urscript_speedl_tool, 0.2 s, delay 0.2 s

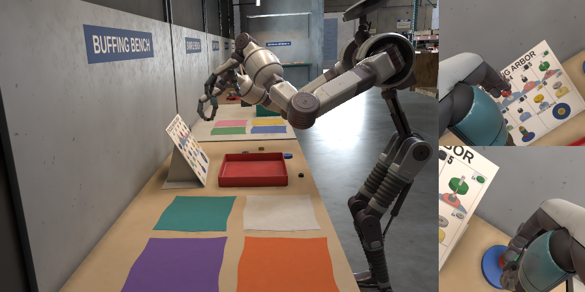R -79 364 2124, -1 100 1, -100 -2 9, 14, tips 22 41 153, 30 75 154, 6 76 154. L 11 210 1861, 0 100 0, 100 0 -9, 119, tips 22 14 152, 30 -130 154, 6 -130 154. Base. Camera 586, -1 24 97, 100 5 0

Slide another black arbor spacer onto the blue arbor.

speedl(in_tool([-0.089, 0.181, 0.025, -0.01, 0.03, 0.02]), a=5) # right
rq_move(254) # right
set_thumb([0.000, 0.000, 0.000]) # right
set_index([0.000, 0.000, 0.000]) # right
set_middle([0.000, 0.000, 0.000]) # right
speedl(in_tool([0.000, 0.000, 0.000, 0.00, 0.00, 0.00]), a=5) # left
rq_move(0) # left
set_thumb([0.000, 0.000, 0.000]) # left
set_index([0.000, 0.000, 0.000]) # left
set_middle([0.000, 0.000, 0.000]) # left
set_base([0.000, 0.000, 0.00])
